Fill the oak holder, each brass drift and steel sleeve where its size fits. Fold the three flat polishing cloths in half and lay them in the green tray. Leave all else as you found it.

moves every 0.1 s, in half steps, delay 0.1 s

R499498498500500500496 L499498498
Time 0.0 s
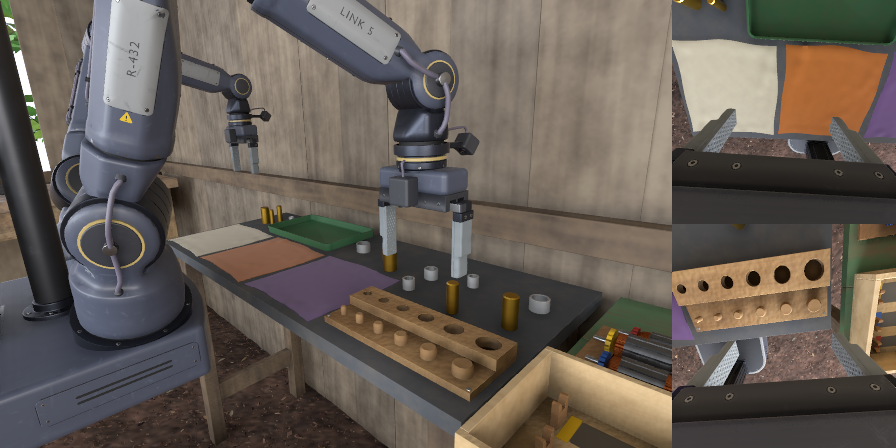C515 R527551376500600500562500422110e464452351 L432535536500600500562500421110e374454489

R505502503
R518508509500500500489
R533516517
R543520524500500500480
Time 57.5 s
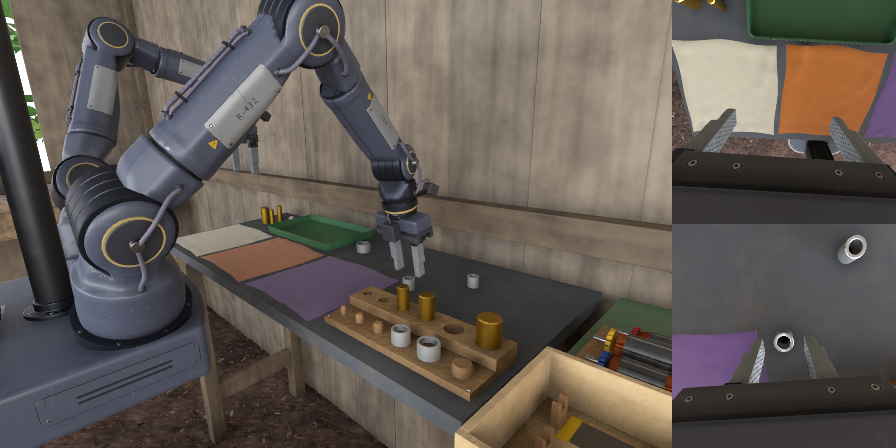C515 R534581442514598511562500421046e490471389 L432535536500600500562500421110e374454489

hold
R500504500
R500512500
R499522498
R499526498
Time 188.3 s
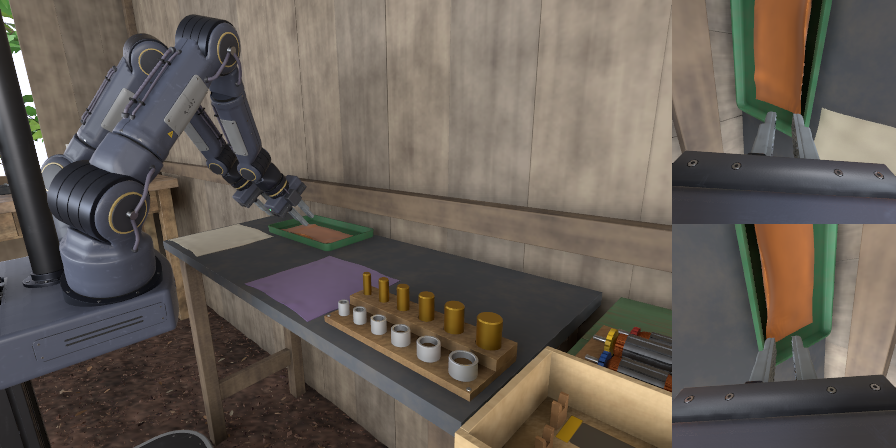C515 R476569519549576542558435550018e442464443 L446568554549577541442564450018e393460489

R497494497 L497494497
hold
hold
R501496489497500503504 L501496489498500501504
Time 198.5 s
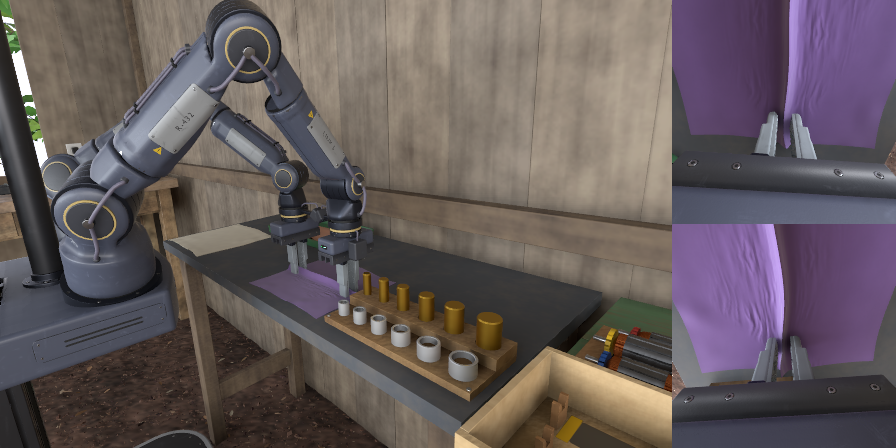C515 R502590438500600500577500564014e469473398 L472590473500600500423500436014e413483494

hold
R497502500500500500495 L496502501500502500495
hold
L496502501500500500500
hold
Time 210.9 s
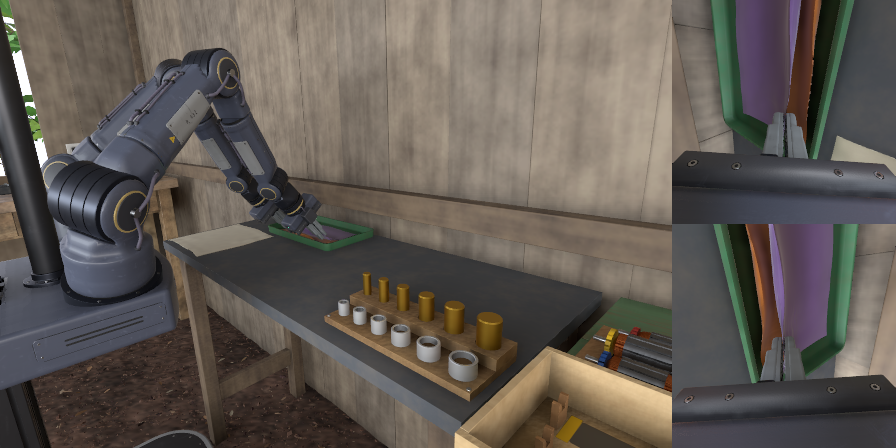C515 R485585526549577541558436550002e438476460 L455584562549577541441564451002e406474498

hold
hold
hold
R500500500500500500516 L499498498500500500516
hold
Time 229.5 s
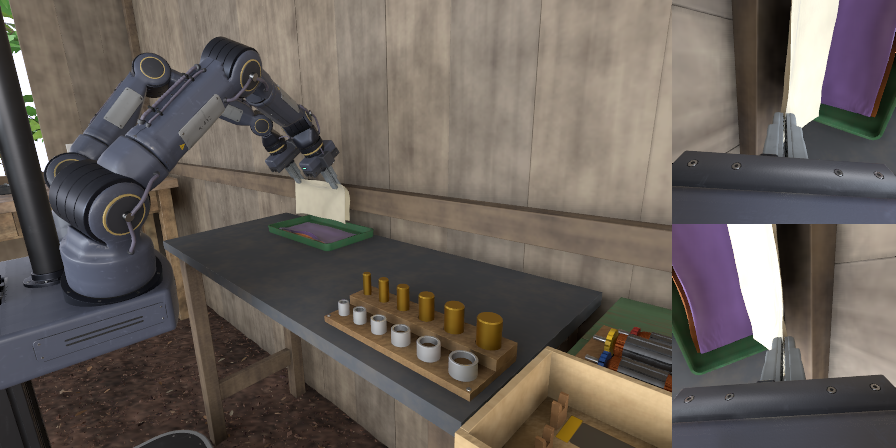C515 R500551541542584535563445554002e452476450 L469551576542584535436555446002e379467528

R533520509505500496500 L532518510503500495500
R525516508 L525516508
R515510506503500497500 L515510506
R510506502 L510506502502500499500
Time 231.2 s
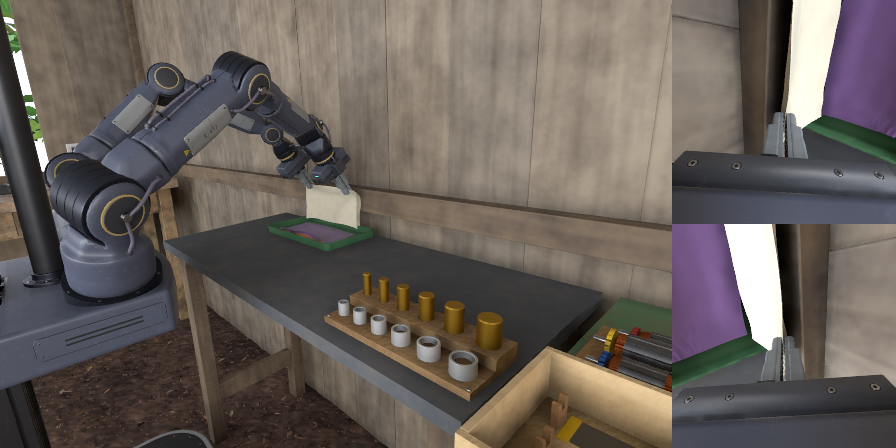C515 R506556543544582537562442553002e454480452 L476556578544582537438557447002e385472529

hold
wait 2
R499504498 L499502498
R497508500 L497508500
R497514500 L496516501
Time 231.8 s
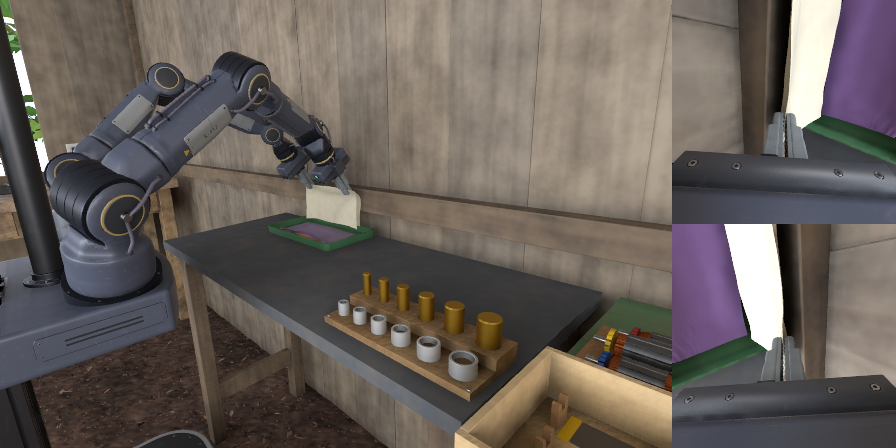C515 R506557543544582537562442553002e455481452 L476556578544582537438557447002e385472529

R497516500 L494518499
R495518497 L495518497
R491518492e506508501 L491516492
R486516486 L486516486
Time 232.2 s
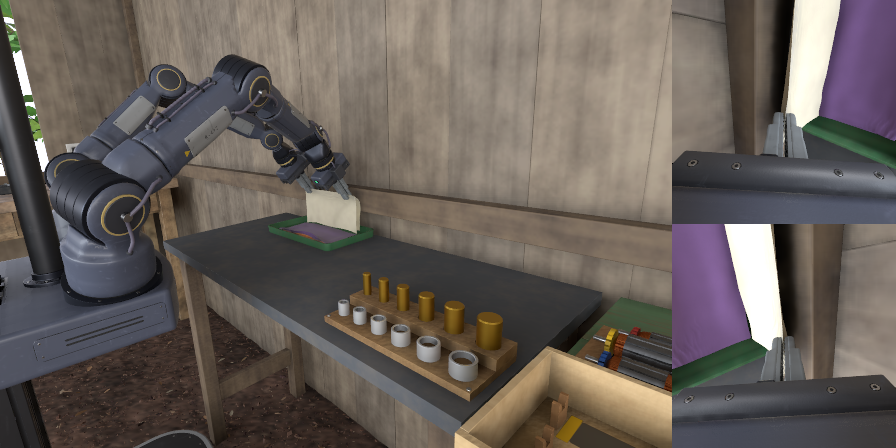C515 R505561543544582537562442553002e455482453 L475561578544582537438557447002e386473529

R483512483500500500500 L482512484
R482512484 L482512484
R483514486 L484514487
R486516486 L486514486
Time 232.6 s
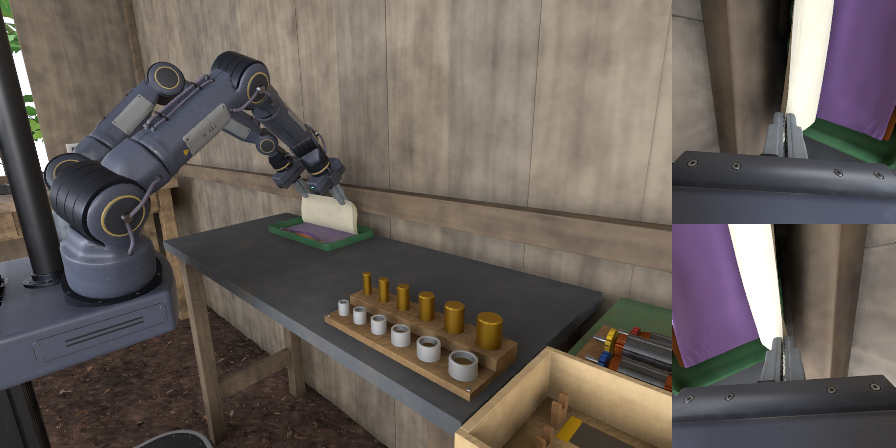C515 R502564540544582537562442553002e454480452 L471564575544582537438557447002e386472528

R486514486502500499500 L486514486502500499500
R484516487 L484514487
R484514487 L484514487502500499500
R486516486502500499500 L484516487502500499500
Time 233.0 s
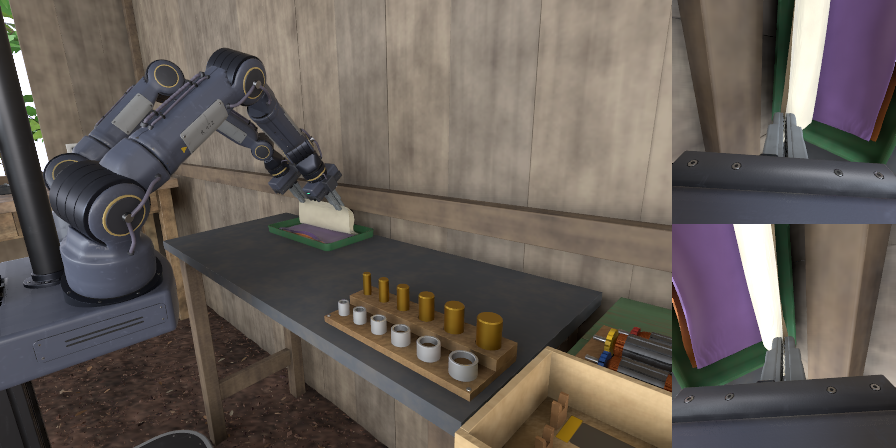C515 R498568538544581538562442553002e452478452 L468567573545581537438558447002e386470525

R486514486 L486516486503500497500
R487514487500500497500 L487514487
R487514487500500497500 L487516487502500499500
R484516487503500497500 L485516489502500499500
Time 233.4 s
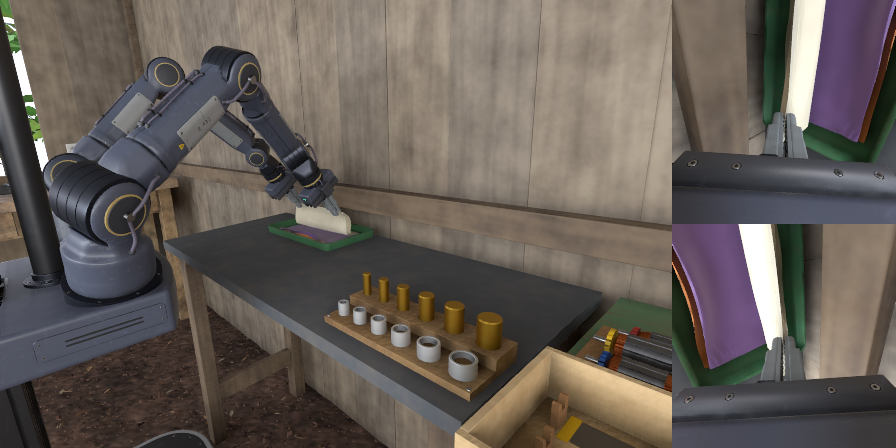C515 R496571535546580538561440552002e449477453 L466571571546580538439560448002e388469522

R484516487 L486516486
R486516486500500497500 L486514486503500497500
R487516487500500497500 L486516486
R485516489 L486516486
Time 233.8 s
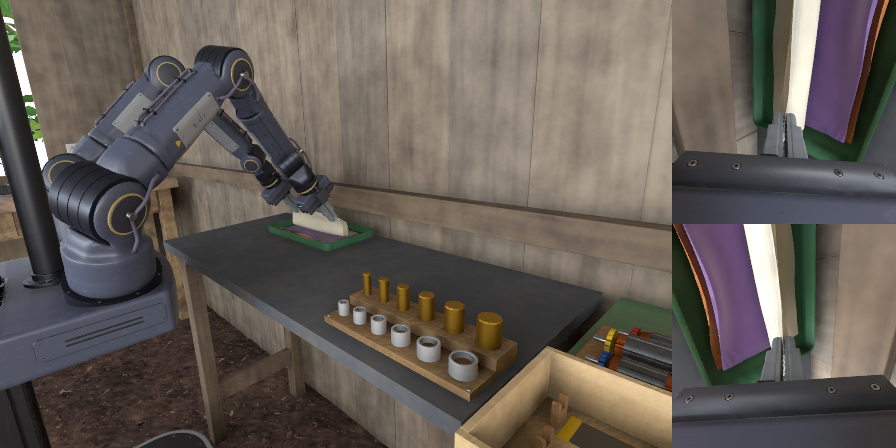C515 R493574533547579539560439552002e445475455 L463574568547579539440561449002e392469516

R484514487503500497500 L484516487502500499500
R486514486 L485514489
R484514487 L484514487503500497500
R484516487502500499500 L486514486
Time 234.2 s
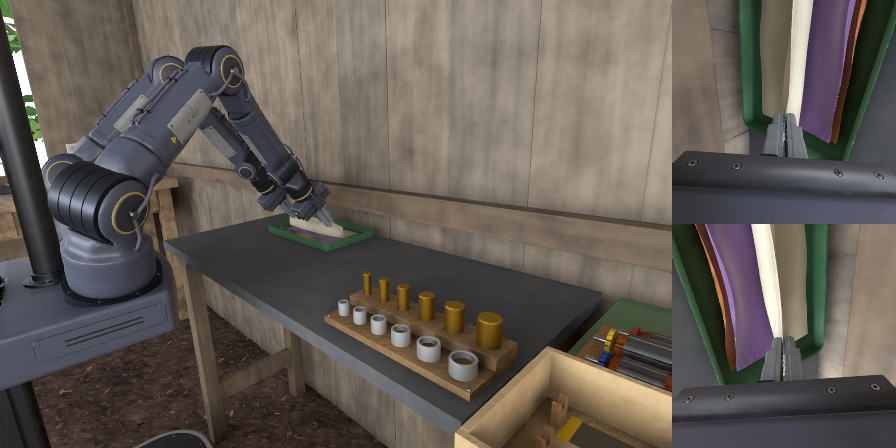C515 R490578531548578540559438551002e439475458 L460578566548578540440562450002e397470509

R486516486 L486514486
R486516486502500496500 L484516487502498499500
R487514487 L485514489
R485512489 L487512490503500497500
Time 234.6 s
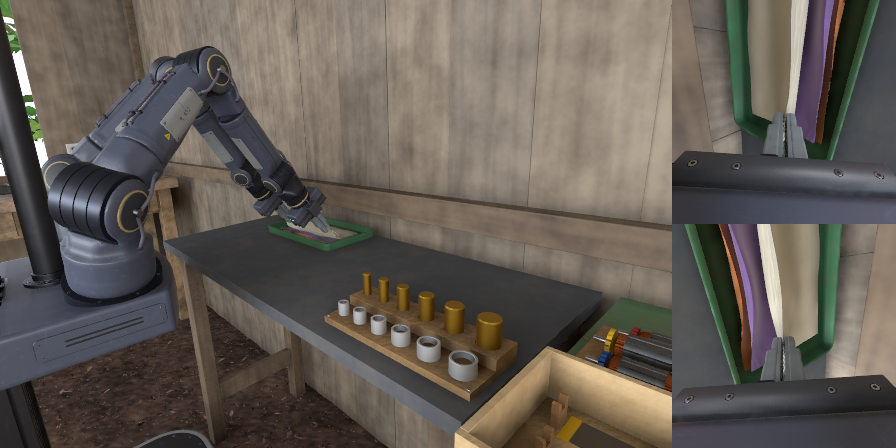C515 R488581528549577541558436550002e429475464 L458581563548577541441563450002e402472502

R489508491502500499500 L491508492
R492508491 L494506492
R495504494 L495504494
hold
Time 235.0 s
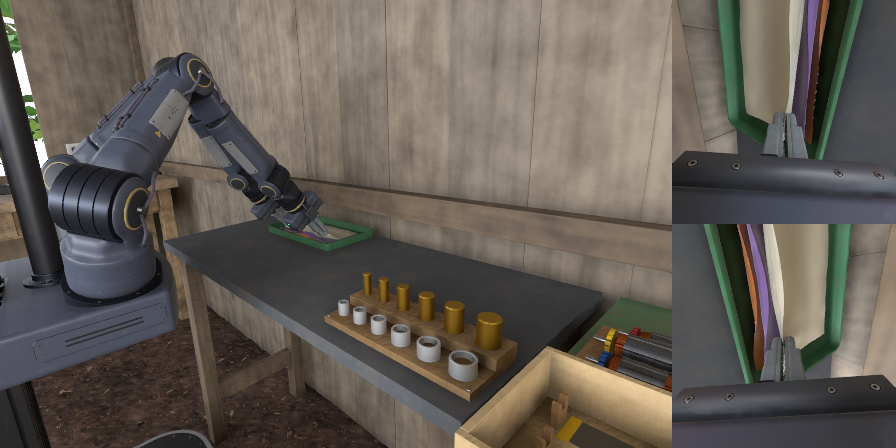C515 R486583527549577542558436550002e420478469 L456583562549577542442564451002e404473499

hold
hold
R499498498
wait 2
Le491496520
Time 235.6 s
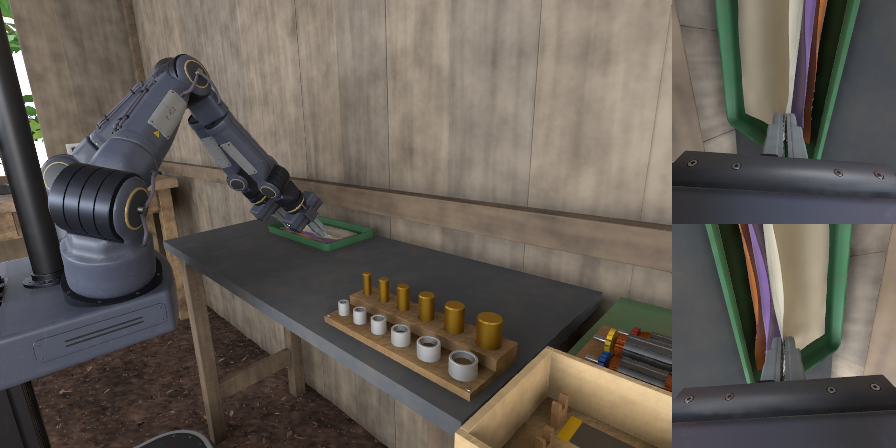C515 R486583527549577542558436550002e420478469 L456583562549577542441564451002e405473499

Le484492531
L497498500499500498500e483492533
Le486494527
Le486496527
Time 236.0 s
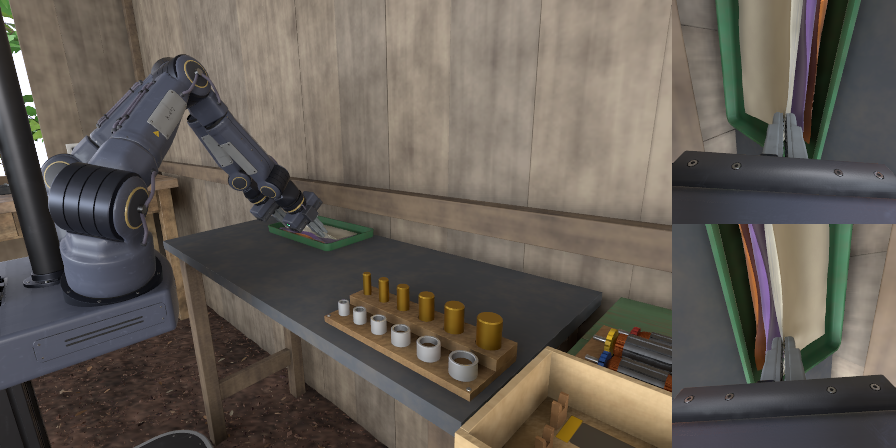C515 R486583527549577542558436550002e419478469 L456583562549577541442564450002e401471505

Le486496524
R497502497 L499498498502500499500e490498519
R495504494502500499500 L497498497503500497500e498500507
R495500494502500496500e411546540 L495498494503500497500
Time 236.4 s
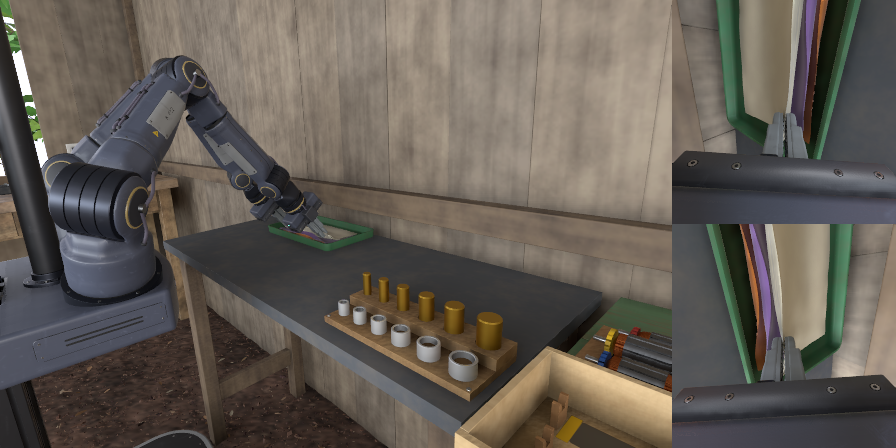C515 R486584527549576542558436550002e414480472 L456583562550576542442565451002e399471508

R493494495503500495500 L494498492503500497500
R496494495503500495500 L496498495503500497500
L497498497503500497500
hold
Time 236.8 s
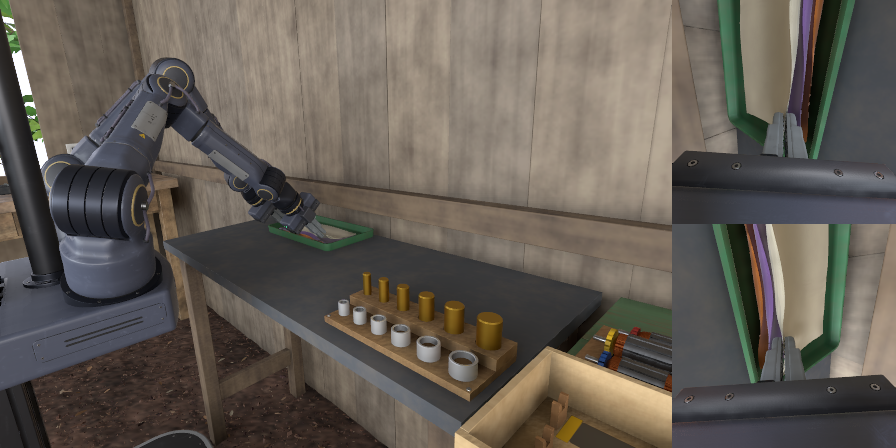C515 R485583526551574543556433549002e402487476 L455583561551574543443567452002e400471506

hold
hold
R499498498501500502516 L499498498500500500516
hold
hold
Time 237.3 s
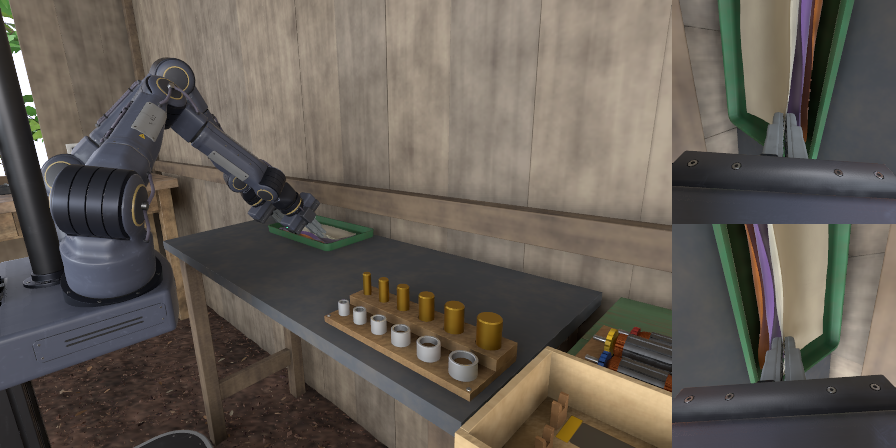C515 R485583526551574543556433548002e403486476 L455583561551574543444567452002e400471506

hold
hold
hold
hold
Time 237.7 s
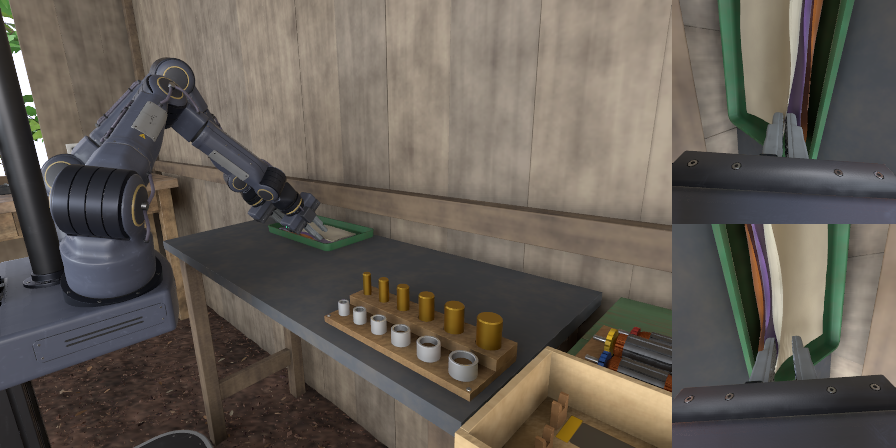C515 R485583526551574544556433548018e403486476 L455583561551574543444567452016e400471506

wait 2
R500498497 L502498499
R502496499 L503496500
R504494502 L504494502
R505492503 L504492502
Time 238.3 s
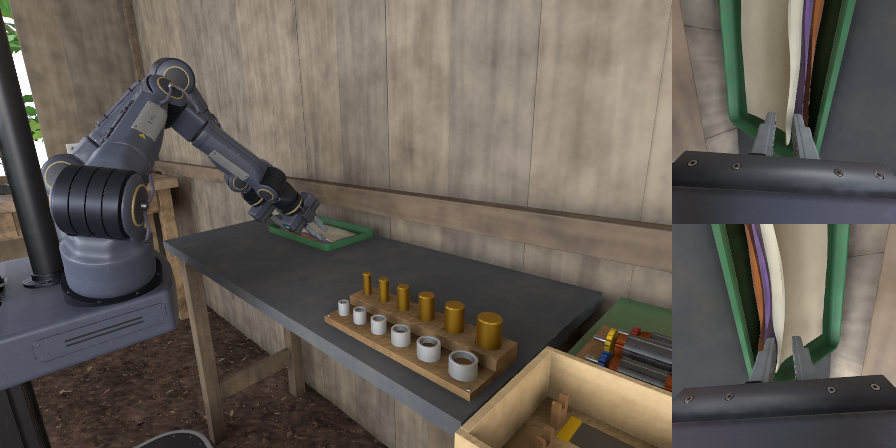C515 R486583527551574544556433548018e404486476 L455582562551574543444567452018e400471506

R504492502 L504492502
hold
R496492495 L497492497
R491488492 L492488494
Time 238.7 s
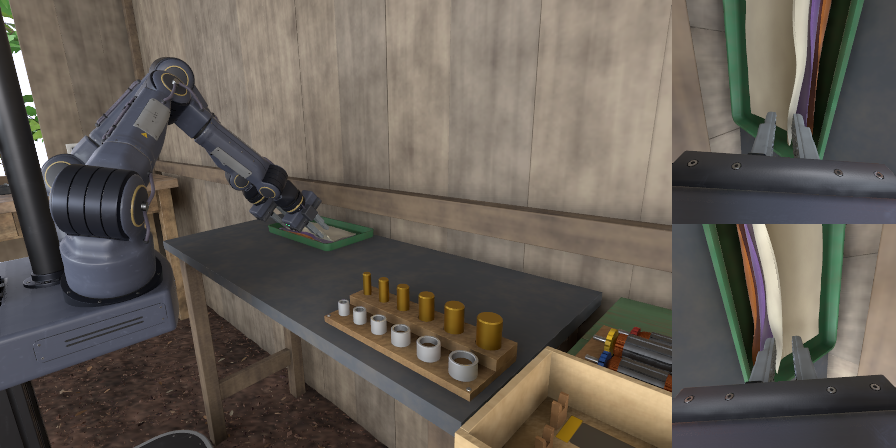C515 R486582527551574544556433548018e405484475 L456582562551574543444567452018e399470506

R488482489 L488482489
R486480486 L486478486
R483476486 L483474486
R480470485 L480470485
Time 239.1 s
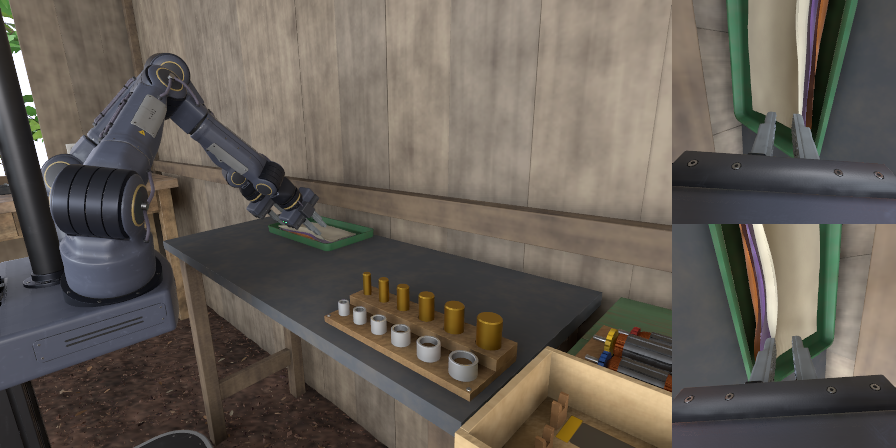C515 R484578525551574544556433548018e403480472 L454578560551574543444567452018e396466504

R477466482 L477464482
R478462480 L478462480
R478462480 L478460480
R478462480e554436437 L477460482
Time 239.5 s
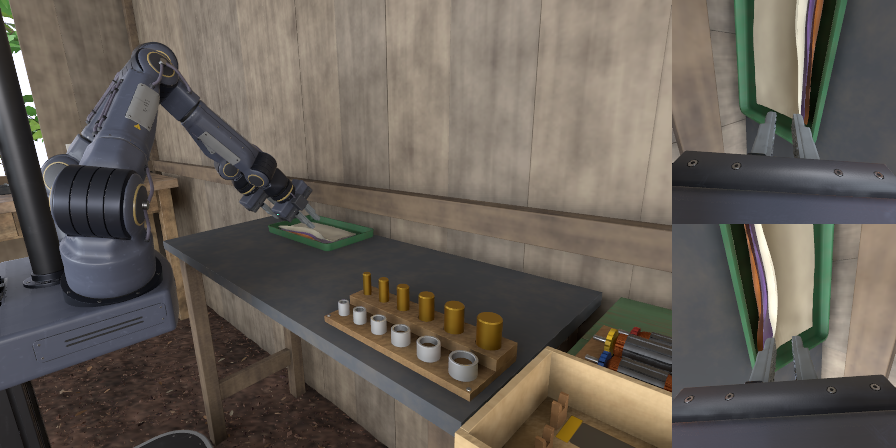C515 R479571522551574544556433548018e404470465 L449571557551574543444567452018e390460500

R482466484e565440435 L482464484
R490470488e550460451 L488472489
R492486491e525482474 L492484494
hold
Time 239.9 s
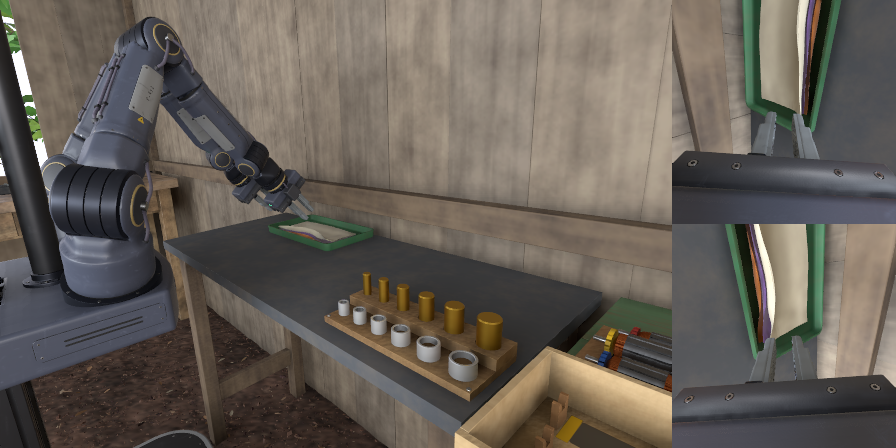C515 R477565519551574544556433548018e413461454 L446564554551574543444567452018e384456498

hold
R499498498
R499498498
hold
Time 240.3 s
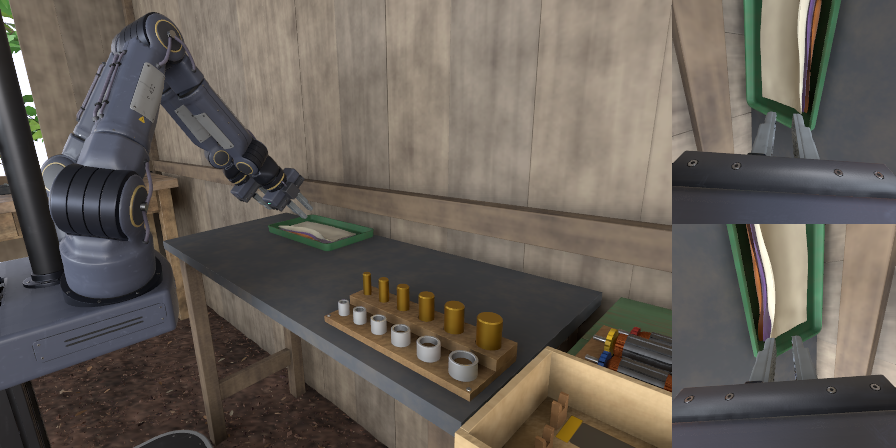C515 R476564519551574544556433548018e414461454 L446564554551574543444567452018e384456497

hold
hold
R498500510500500500494 L487494500497500503506
R497500521497500503490 L473488505494500508519
R495504535495500504500 L459484511489502512500
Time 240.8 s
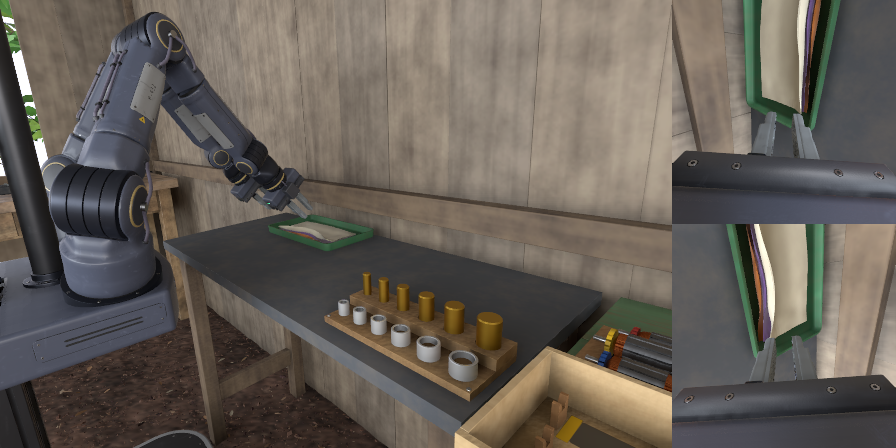C515 R476565521551574543556433549018e419461453 L444564554550575542443566451018e381455499

R497506544495500507482 L448480512487502516533
R495512554494500508500 L438476516486502517500
R497514552492500509500 L435474513487502519519
R501520551492500509500 L435468513485502520500
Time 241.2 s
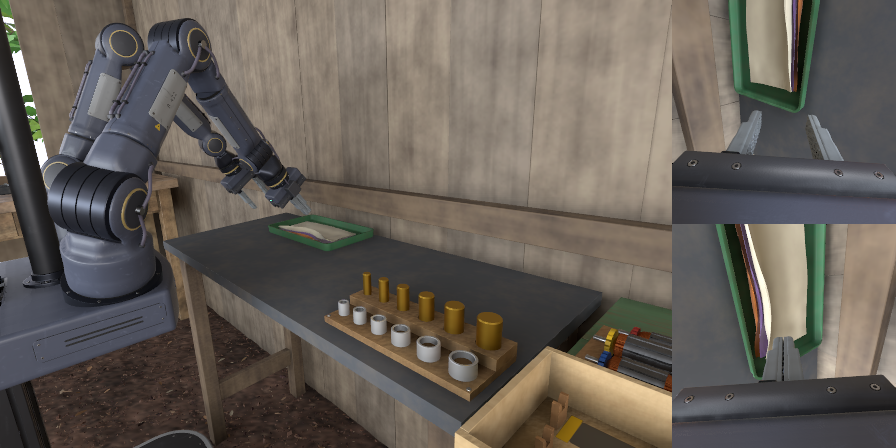C515 R475567530547579540560438551000e432467454 L433560557542584534435554446059e366450507

R505522550492500509500 L438464510484502521516
R510526549493500511500 L438458510483500520500
R510528544493500511500 L442454509483500520516
R510530531494500508500 L445450506485502520500
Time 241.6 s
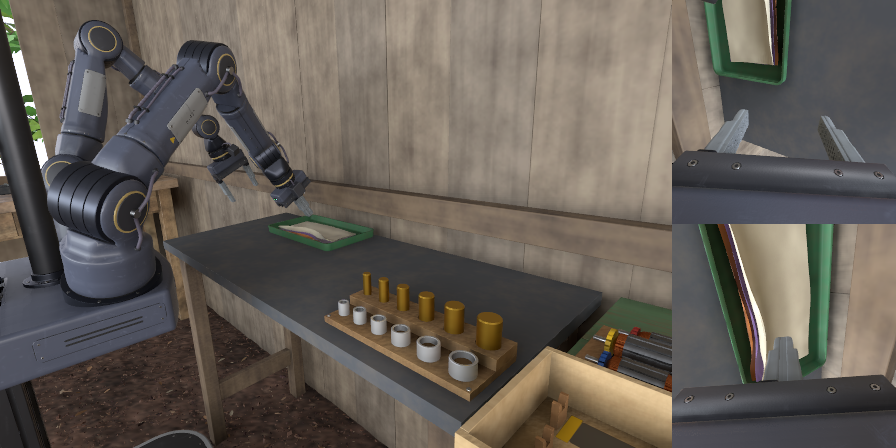C515 R477572541541584535564446555000e441477460 L420552560530592524428538442088e352448510

R505530519497500505500 L449452504485502520511
R502528509 L456456503486502517500
R501526502 L464464501489502515503
R500524497 L474476501493500511500
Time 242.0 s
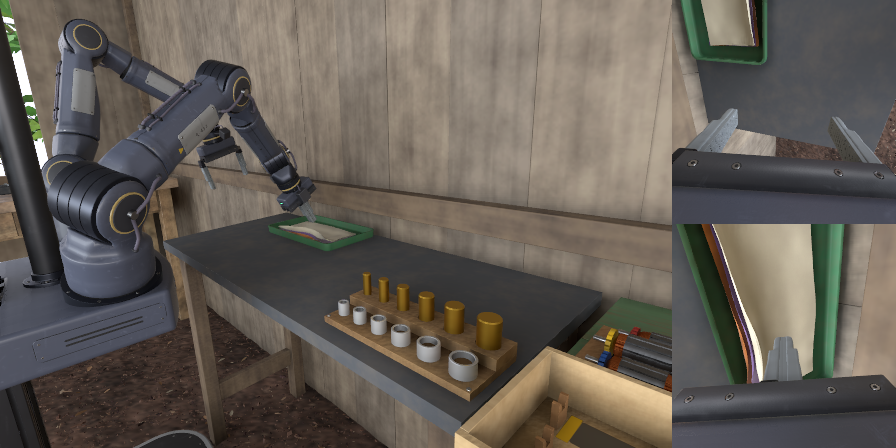C515 R478578545538587532566450556000e443483463 L411543561518597513424523440109e346448510

R500520497 L483484498495500507500
R496514495 L492490499
R494510492
R491506492
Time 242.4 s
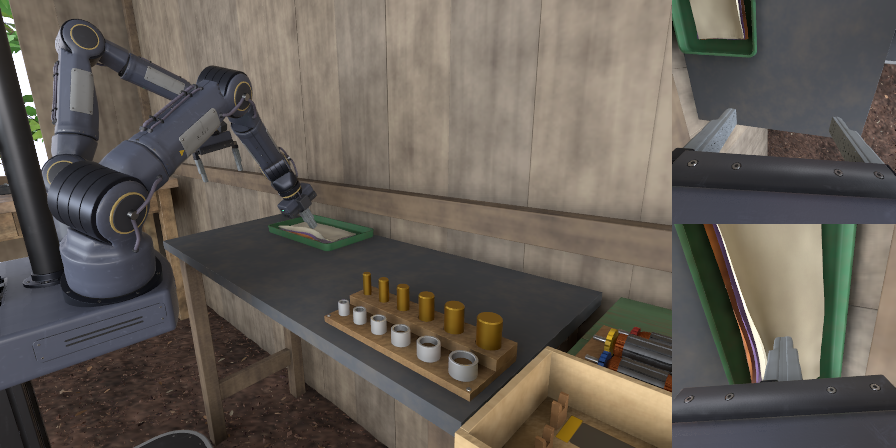C515 R477582545538586532566450556000e442484464 L408540562514598510423518439110e345448510

R489504491
R489504491
R491504489
R489504491
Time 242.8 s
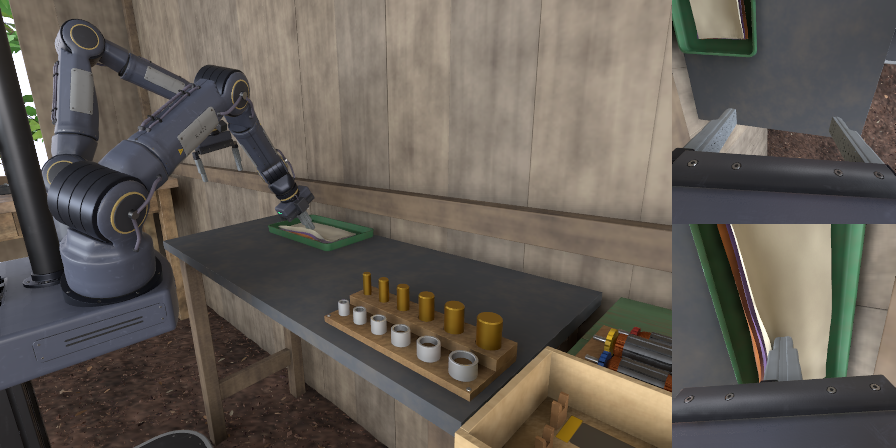C515 R476584543539586532566450556000e441483464 L408540562514598510423518439110e346448510

R489504491
R489504491
R492504491
hold
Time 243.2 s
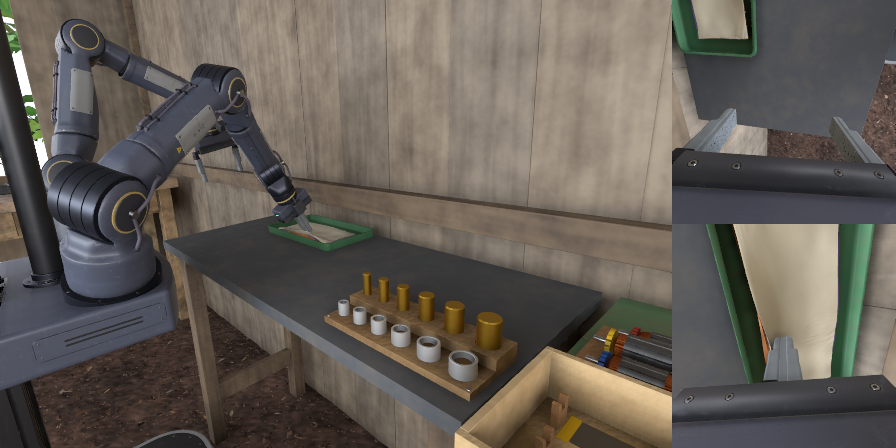C515 R474585542538586532566450556000e439482465 L408540562514598510423518439110e346448510

hold
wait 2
R502486499
R503472500
R503454500
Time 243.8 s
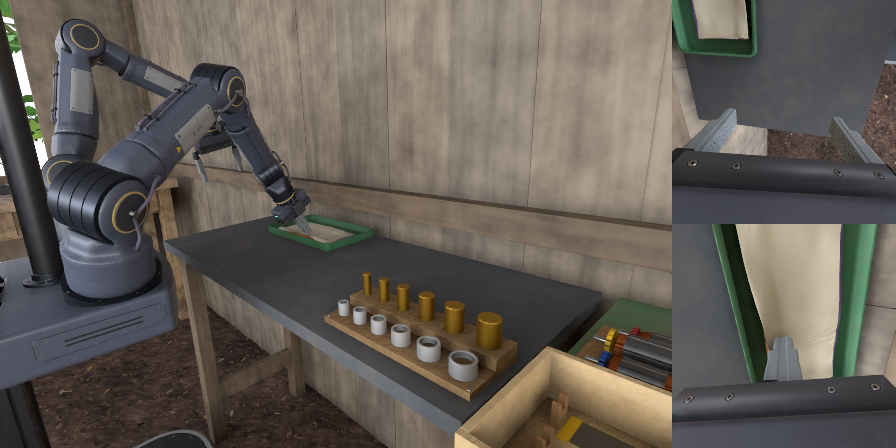C515 R474583542538586532566450556000e440481464 L408540562514598510423518439110e346448510

R500444497
R498438491
R497434484500500500510
R496440467498500501509
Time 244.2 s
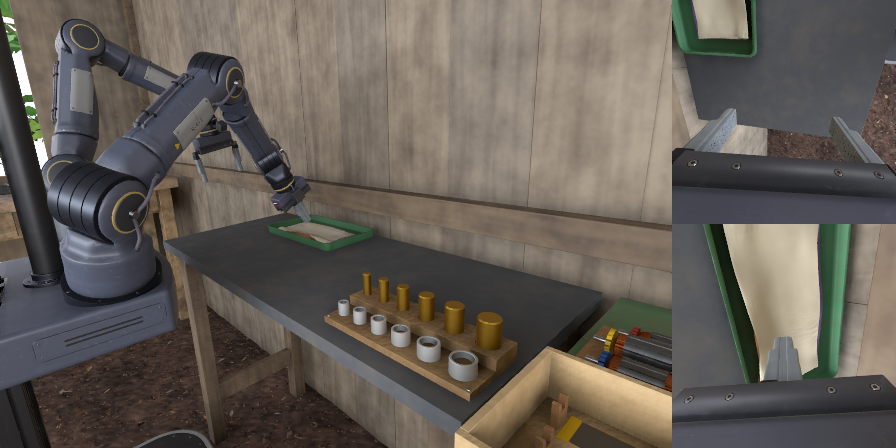C515 R474572541539586532566450556000e440475458 L408540562514598510423518439110e346448510

R497450453495500504523
R500460440495500507500
R500466435494502508532
R499468433492502509500
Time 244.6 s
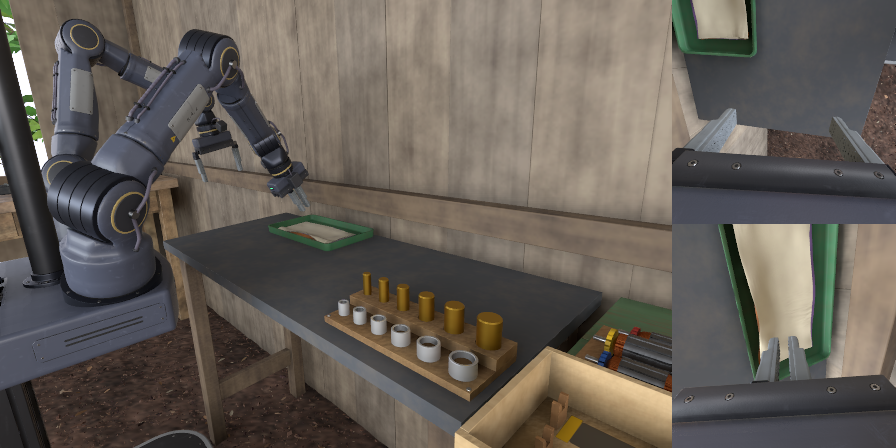C515 R473563531536588530567453557019e442467447 L408540562514598510423518439110e346448510

R497470434492502509527
R499470436492502509500
R499470433492502509517
R499468433492500509500
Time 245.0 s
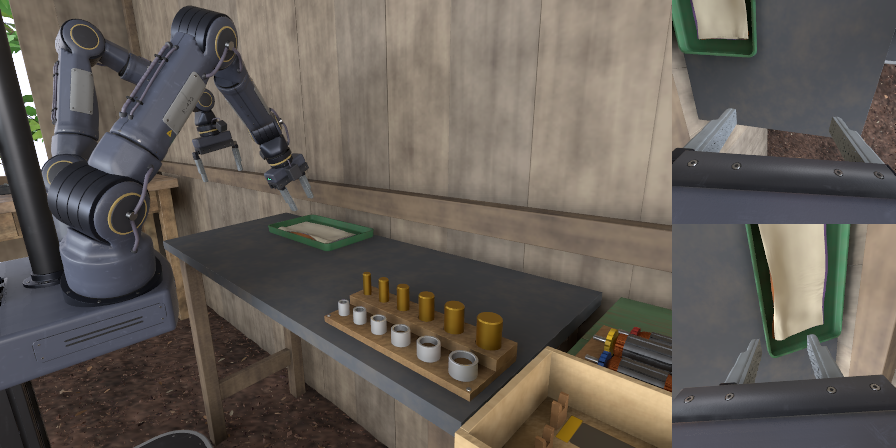C515 R473556517530592524571462559067e444461436 L408540562514598510423518439110e346448510

R499470433493500511517
R499470436492502509500
R499470433492502509516
R499468433492502509500
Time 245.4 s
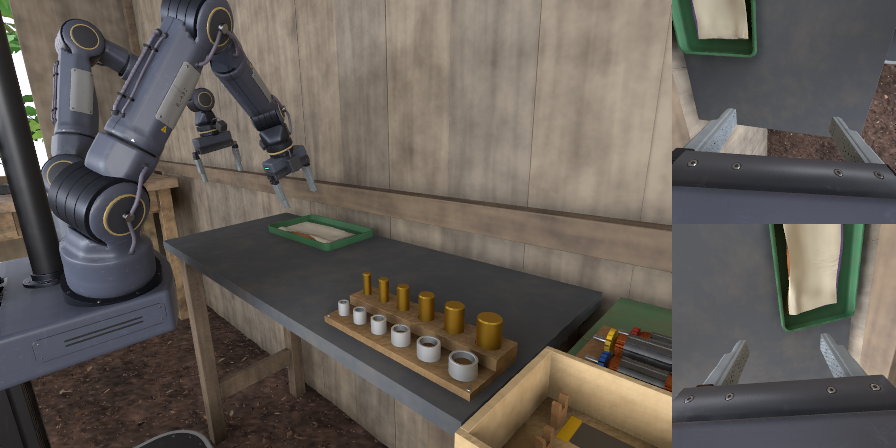C515 R473550505525595520574469560091e445456424 L408540562514598510423518439110e346448510

R499470433492502509512
R499470433492502509500
R499472436494502508500
R499474446494500508500
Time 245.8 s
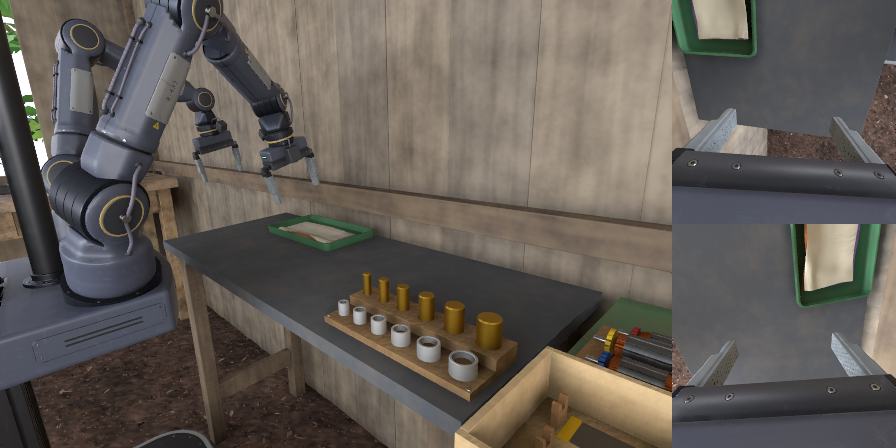C515 R473544491519597514576477560110e443453413 L408540562514598510423518439110e346448510

R500480456495500507500
R500486469497500505500
R499490477
R497496490498500501500
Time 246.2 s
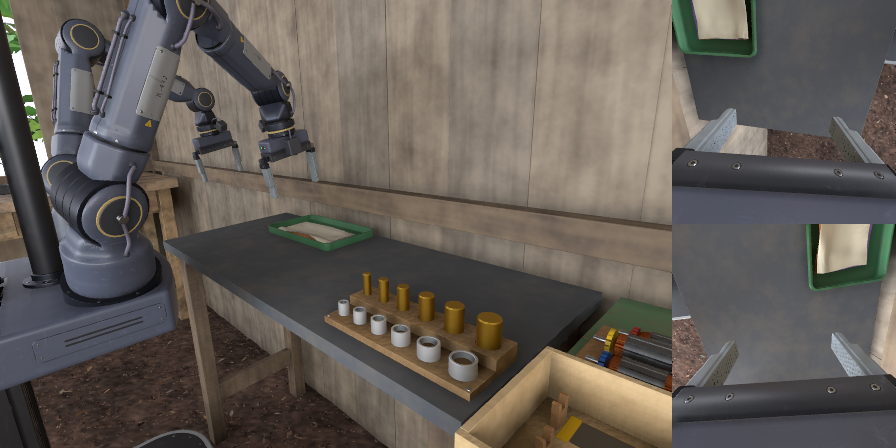C515 R474541483514598511577482561110e442452408 L408540562514598510423518439110e346448510

hold
hold
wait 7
R500498497
hold
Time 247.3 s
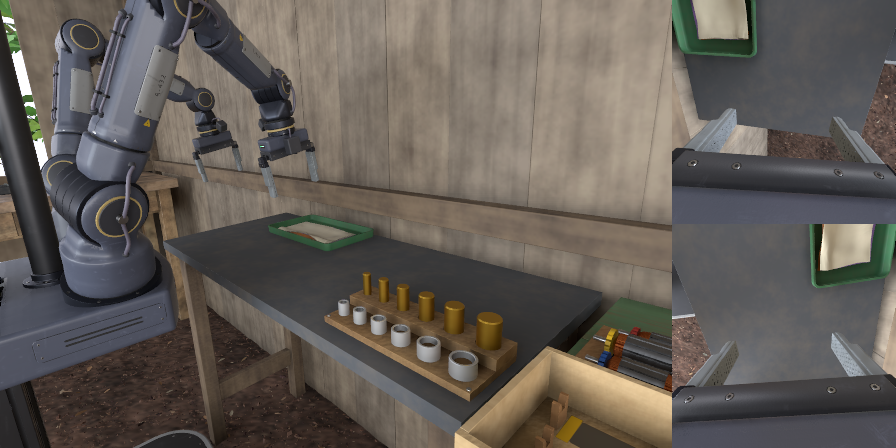C515 R473540483514598511577482561110e442452408 L408540562514598511423518439110e346448510

hold
hold
hold
hold
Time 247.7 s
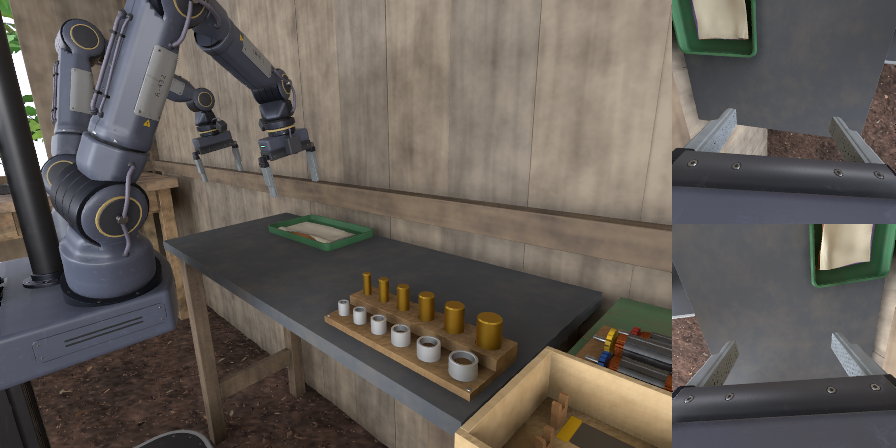C515 R474540482514598511577482561110e442452408 L408540562514598511423518439110e346448510

done
